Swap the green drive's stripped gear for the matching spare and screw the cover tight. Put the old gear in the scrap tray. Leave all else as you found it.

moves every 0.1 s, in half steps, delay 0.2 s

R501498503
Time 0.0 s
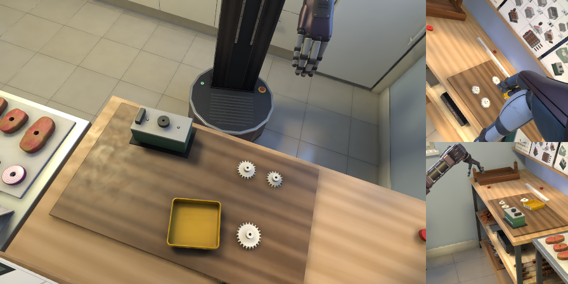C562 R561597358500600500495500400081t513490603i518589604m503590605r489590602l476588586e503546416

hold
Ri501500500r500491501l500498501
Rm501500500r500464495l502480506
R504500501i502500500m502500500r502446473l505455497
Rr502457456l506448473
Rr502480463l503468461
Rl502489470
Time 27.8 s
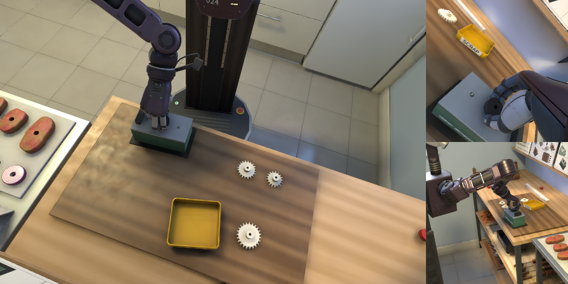C562 R483644341500600500501500400024t512521604i520557605m505558605r492534548l482534544e425568388

R501500503501414498500e481492526
R502498501500432500500t500509498i499495499m500494498r500501500
R500498500498458499500t500501500i500499500m500499500r500501500
R502498501500494500500t500498500i500502500m500502500r500499500e495514503
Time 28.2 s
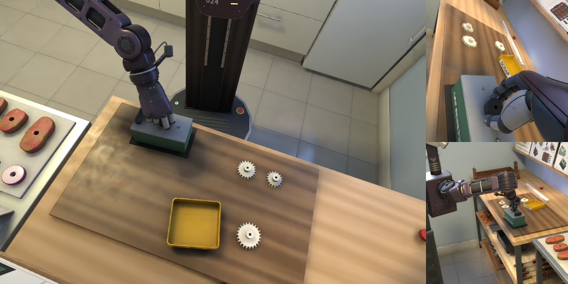C562 R483644341500600501561501421024t512521604i520556605m505557605r492535548l482535543e420570394

R501500503502536501500t500497500i500504500m500504500r500499500e481548508
R501500503501568503500t500494500i500508500m500507500r500499501l500500501e482566503
R500500500497588501500t500495500m500507500r500499502
R501498498497602501500t500497500i500504500r500499505l500499504
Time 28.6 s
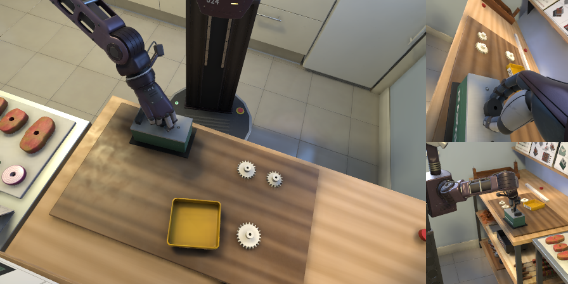C562 R483644342500600501558501418030t512518604i520559605m505560605r492534548l482535543e418576395

R503498499498610499500m501501500e547498444
R506498500498614499500t501500500l500499502e576462426
R504500499499614502500r499501503l501499503e603428421
R502500501501614503500m500499500e627404429
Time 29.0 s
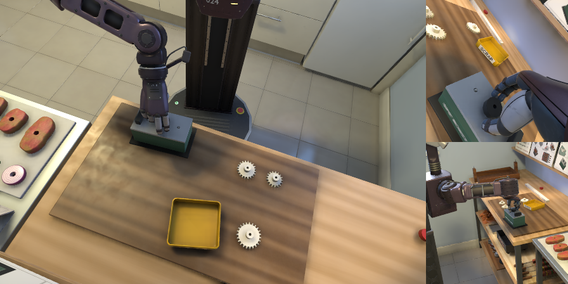C562 R483644341501600501491501400039t512514604i520565605m505566605r492533552l482534547e426577385

R499498502501614503500r500500502e637404445
R499496502499614504500r500500501l500500501e632424460
R499496502501614504500e622444474
R500498500501616503500t500501500i499498500m500498500e607462481
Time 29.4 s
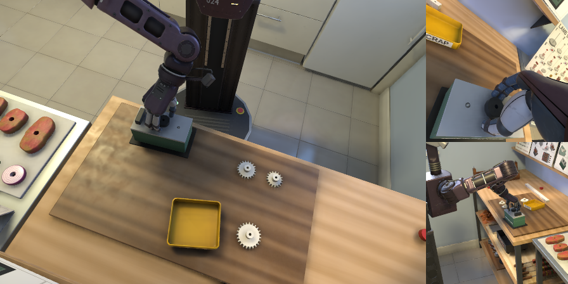C562 R483644341501600500424501435039t513514604i520565605m505565605r492534555l482533550e451561373

R500496500500616500500t500505500i499495500m500495500e582484486
R502498501498614499500i500495500m500495500e565498487
R502498501500584500500t500505500i500495500m500495500e545502491
R504498501500544500500t500504500i500495500m500495500
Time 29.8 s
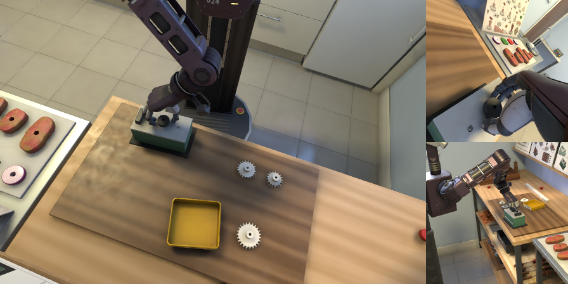C562 R483644341500600500400500509033t513516604i520562605m505561605r492534555l482533550e468557370

Rt500504500i500494500m500499500
Rt500501500i500499500
Rt500506499i499496499m500496498
R502500501500488500500t501512497i499494498m500493497r500500497l500500498
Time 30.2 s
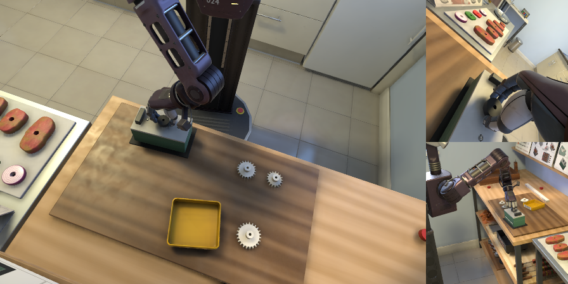C562 R483644341500600500407500538027t513519605i520558606m505559606r492534555l482533550e471557369

R502500501500452500500t500508498i499495498m500495498l501500498
R502498501499414502500t500509498i499494499m500495499
R501498503500392500500t501511498i499494499m500494499r500500498l501501498e475472519
R502498501500388500500t501512497i499493498m500493498r500500498e450482520
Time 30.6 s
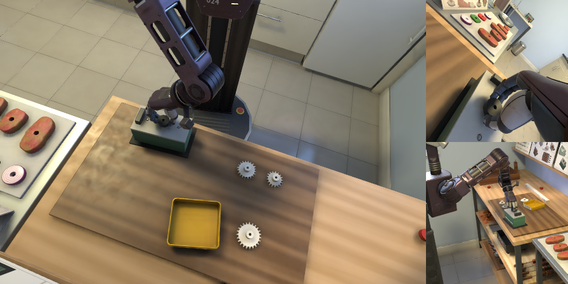C562 R483644341500600500400500509026t513520604i520558605m505558605r492534553l483533548e470554371

R502498501500388500500t501514496i499492498r500500498l500500498e429496519
R502498501500390500500t501516495i499491497m500492497r500500498l500500498
R504500501500388500500t501517495r500500498e399516529
R504500501500390500500r500500498l500500498e366548537
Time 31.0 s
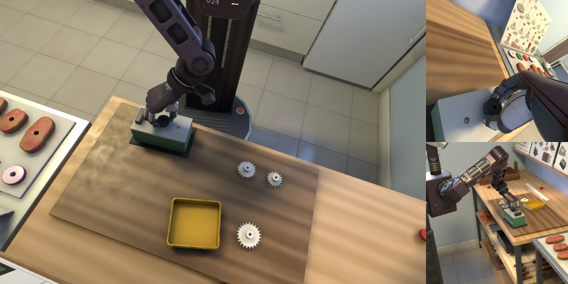C562 R483644341500600500417500444025t513521604i520558605m505558605r492534551l482533546e458552375

R504500501501388498500i499490498r500501498l500501498e348576550
R504500501501388498500e358586564
R504498501498388499500e378584572
R502500501498392499500e407574569
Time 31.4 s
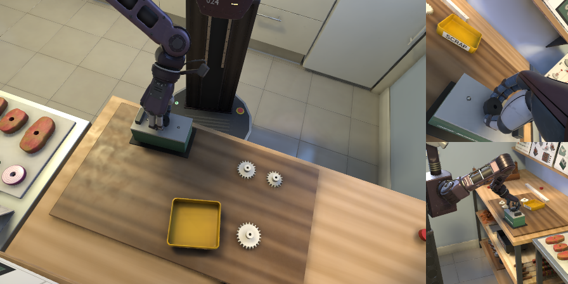C562 R483644341500600501479501402024t513521604i520558605m506558605r492534548l482534544e432563384

R502500501500402500500r500501499l500501499e444538549
R503500503500412500500
R504500501500428500500t501510498i499494499m500495499
R502498501498454499500t500502500i500499500m500499500r500499501l500499501
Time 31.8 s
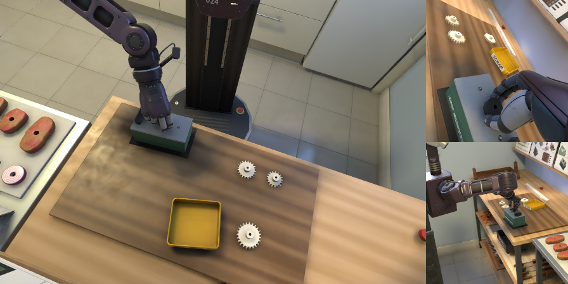C562 R483644341500600501548501412024t512521604i520558605m506558605r492535547l482535543e419572394

R502500501500490500500t500498500i500502500m500502500e497508501
R503502503499532502500t500497500i500504500m500504500e481544508
R503502503499564502500t500495500i500507500m500507500r500500501l500500501e482564503
R500498500497586501500t501495500m500506500r500500503l500500501
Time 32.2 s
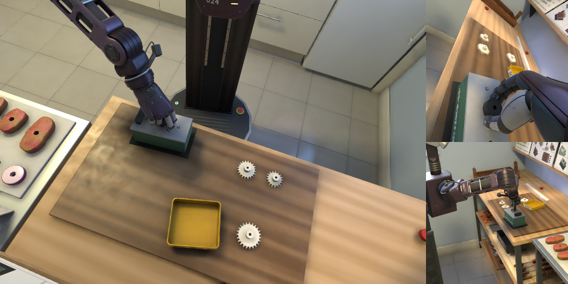C562 R483644341500600501567500426028t512519604i520559606m505559605r492534548l482534543e419572395

R501496498498600499500t501497500m500503500l501499504
R503498499498610499500r499501504l500500503e545504445
R504500499500616500500r500500504l500500503e574470427
R504500499500614500500r500499504l500500502e600434423
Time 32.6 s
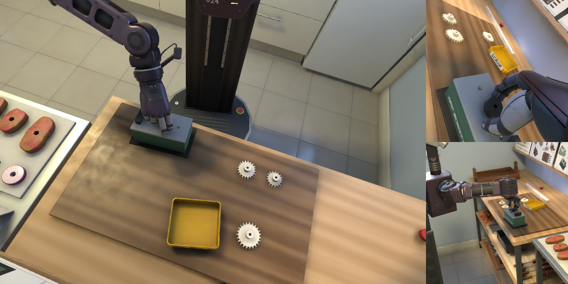C562 R483644341500600500513500401039t512514604i520565606m506565605r492534551l482533546e422579389

R502498501499614502500e626406429
R500496500499614504500e638404443
R499496502501616504500l501499502e633420458
R499498502501614503500e624442472
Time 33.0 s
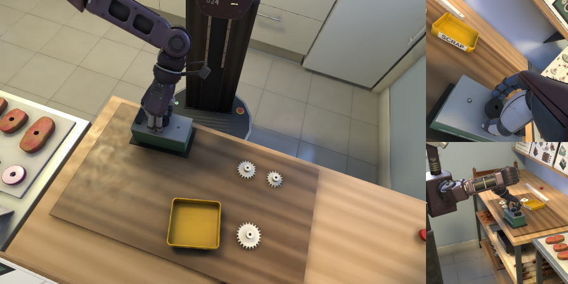C562 R483644341501600500432500427039t513514604i520565606m506565605r492533555l482533549e444564375

R499498502502614501500e609460482
R500496500499614502500t500505500i500494500m500495500e583484484
R502496501499614502500e567498488
R504498501500590500500i500494500m500495500e549502490
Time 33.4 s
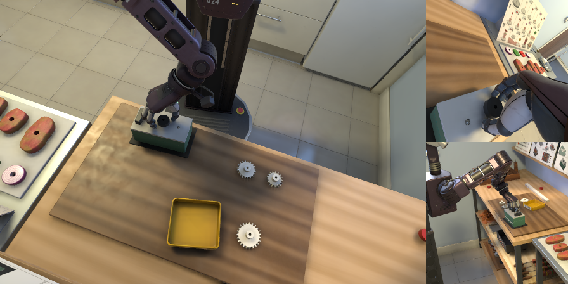C562 R483644341500600500400500497037t513515604i520564606m506564605r492533555l482533550e465556371

R504498499500546500500t500501500i500493500m500495500
R502498501500514500500t500499500i500493500m500495500
Rt500502500i499497499m500498499
Rt501509498i499495498m500496498r500501499l500500499
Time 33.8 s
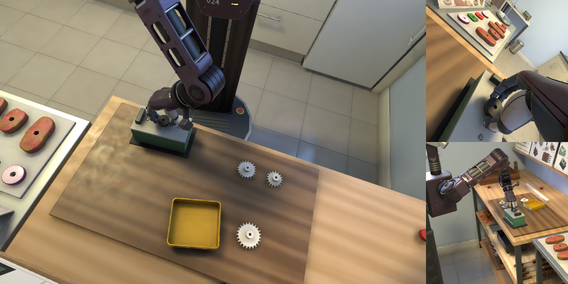C562 R483644341500600500407500537028t513518604i521558606m506559606r492533555l482533550e471557369

R504500501500492500500t501516496i498493497m499494497r500500497l500500498
R503500503500456500500t501517495i499491497m499492497
R501498503500416500500t501516496i499489497m500491497l501500498
R501498503500392500500r500500498l501500498e475470519
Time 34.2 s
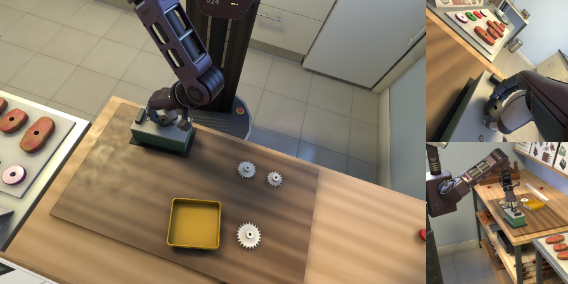C562 R483644341500600500406500534024t513520604i520557605m505558605r492534554l482533549e471556370

R501498503500390500500t500516496r500500498e452480518
R501498503500390500500i498491498r500500498l500500498e431494520
R501498503500388500500
R503498503500388500500r500500498l500500498e400514529
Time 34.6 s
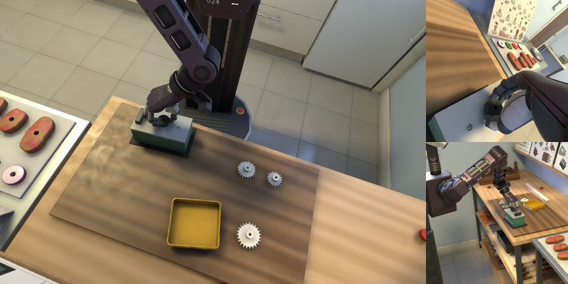C562 R483644341500600500407500463024t513520604i521555605m506557605r492533551l483533547e463552373

R503498503500388500500e369544536
R501500503501390498500e348574548
R501500503500390500500r500501498l500501499e357586561
R501500503500388500500e374590571
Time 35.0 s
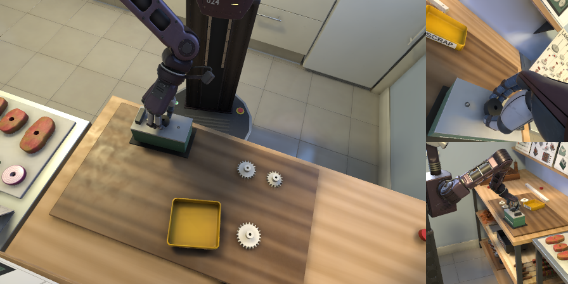C562 R483644341500600500460500409024t513521604i520556606m506557605r492533549l482533545e439559381

R499500502500390500500e402576572
R499500502501400498500e439546554
R499500502501412498500r499501499l500501499
R500500500501428498500t500511497i499494498m500494498
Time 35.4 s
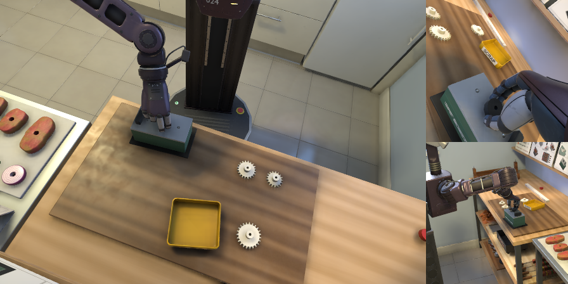C562 R483644341499600501534501406024t512521604i520556606m506557605r492534548l482534544e420572393

R500498500498452499500t500502500i500498500m500499500r500500501l500500501
R500498500498486499500t500499500i500502500m500502500r501499501l500499501e499502502
R501500503500528500500t500497500i500504500m500504500e482538509
R501502503502562501500t500494500i500509500m500507500e479562506
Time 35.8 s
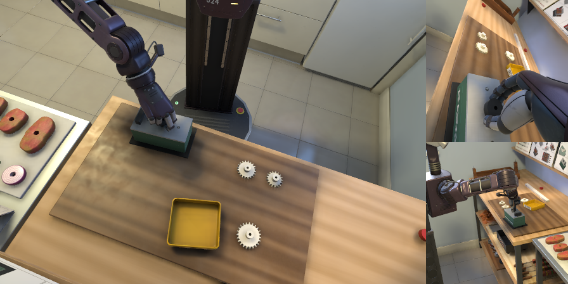C562 R483644341500600500570500428026t513519604i520556606m506558605r492534548l482534544e420570394

R500500500500586500500i500508500m500507500r499500503l500500501
R501498498497600501500t500497500i500505500m500503500r499499503
R503498497497608501500r500499503l501499504e545506445
R504498499500614500500r500501504e569474429
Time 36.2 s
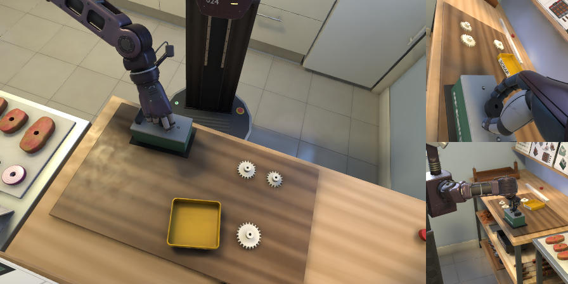C562 R482644342500600501533501405039t513514604i520565606m506565605r492534550l482534545e419579392

R504498499500614500500r500501503l500500503e596438423
R504498501499614502500r500501503l500500502e624408426
R502500501499614502500e638402441
R499498502501614503500l500500501e633420458
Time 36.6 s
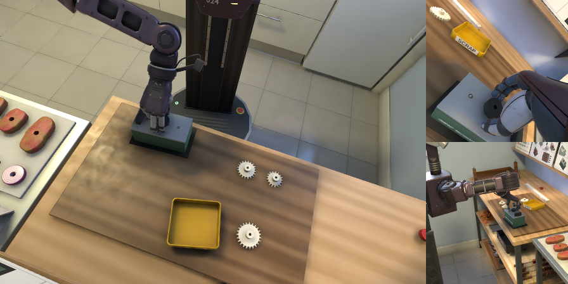C562 R483644341501600500457501410039t512514604i520565606m506565605r492534554l482533548e437569378

R497498501501614503500l500500501e624440472
R497496501501616503500e611458481
R500496500499616502500t500505500i500494499m500495500e589482484
R504496501499614502500e567498486
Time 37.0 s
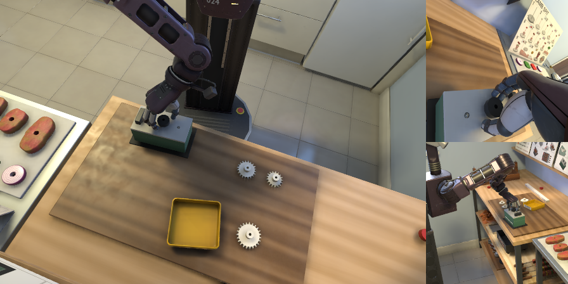C562 R482644341500600500403500476039t512514604i520565606m506565605r492534555l482533550e461557371

R504500501500594500500i500494500m500495500e549502490
R504498501500552500500t500504500i500496500m500495500
Rt500504500i500498500m500498500
Ri499501500m499500500
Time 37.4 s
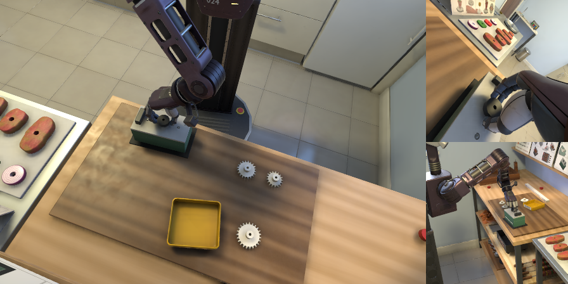C562 R483644341500600500406500535029t513518604i520559605m506560605r492534555l482533550e471557369

Ri499498499m499498499
Rt501509498i499494499m499494498r500500499l500500499
Rt501515496i499490498m500490497r500500497l501500498
R501500503500480500500t501516495i499490498m500490497
R502500501500440500500t501514496l501500498
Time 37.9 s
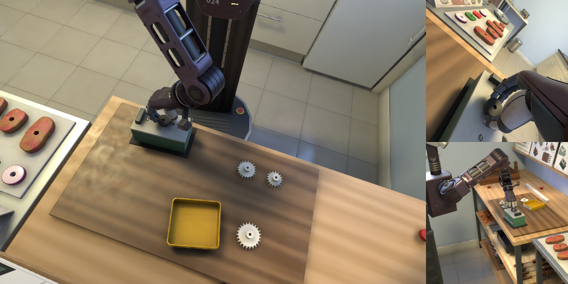C562 R483644341500600500407500537026t513521604i520559605m505559605r492534555l482533550e471557369

R502498501500404500500t500511497i499493498m500494498r500500498l500500498
R502498501500390500500t500513497i499493498r500500498l500500498e469472519
R502500501500388500500t500515496i499492498m500493498r500500498l500500498e444488518
R502500501500390500500t500517495i499491498m500492497r500500498l500500498e426496521
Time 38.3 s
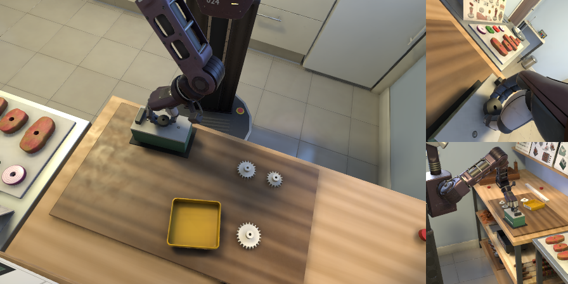C562 R483644341500600500400500493025t513521604i520558605m505558605r492534552l483533547e468552372

R502500501500390500500m500491497r499500498e416500526
R504500501500388500500r499500498l500501498e387524531
R504500501500388500500t501517495r500501498e357554541
R502500501501388498500e350580555
